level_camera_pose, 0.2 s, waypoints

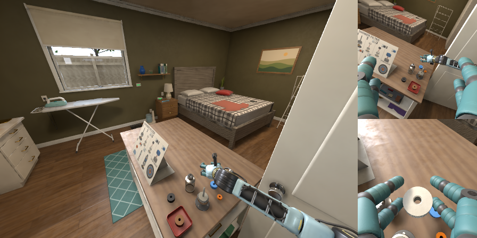R 167 529 499, -8 56 83, 99 0 10, 36, tips 19 -26 131, 19 26 131, -19 28 131, -19 -27 131. L -305 137 125, 61 27 75, 79 -28 -55, 112, tips 19 66 131, 19 -66 131, -19 -66 131, -19 66 131. Base. Camera 1517, 0 42 91, 100 0 0
R542632375492556583599500510036t500500500i500500500m500500500r500500500 L424534281561527575579472445112t500500500i500500500m500500500r500500500 B500500500

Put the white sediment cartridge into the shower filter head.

R536633360488556582599500515036i500501500m500481495r500517496 L424534281561527575579473445112
